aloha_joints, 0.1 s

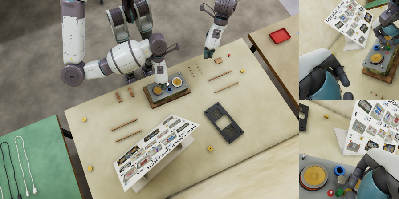R joints 45 31 -71 128 13 -112 95, 462 -20 81, -4 3 -100, 92 -40 -5, 0, tips 25 42 134, 27 70 136, 9 56 79. L joints 21 72 -27 138 57 -60 21, 446 243 193, 0 0 -100, -81 58 0, 4, tips 24 -41 133, 26 -76 136, 9 -54 93. Torso joints 568. Base. Camera 861 -262 1185, -29 12 -95, 41 91 -1
[0.364, 1.254, -0.467, 2.409, 0.994, -1.050, 0.358, 0.04, 0.024, -0.041, 0.133, 0.026, -0.076, 0.136, 0.009, -0.054, 0.093, 0.788, 0.534, -1.234, 2.228, 0.223, -1.952, 1.658, 0.00, 0.025, 0.042, 0.134, 0.027, 0.070, 0.136, 0.009, 0.056, 0.079, 0.568, 0.000, 0.000, 0.000]

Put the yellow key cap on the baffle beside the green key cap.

[0.364, 1.254, -0.467, 2.409, 0.994, -1.050, 0.358, 0.04, 0.024, -0.042, 0.133, 0.026, -0.076, 0.136, 0.008, -0.054, 0.093, 0.783, 0.535, -1.237, 2.223, 0.217, -1.943, 1.659, 0.00, 0.026, 0.052, 0.129, 0.029, 0.063, 0.133, 0.009, 0.056, 0.079, 0.568, 0.000, 0.000, 0.000]
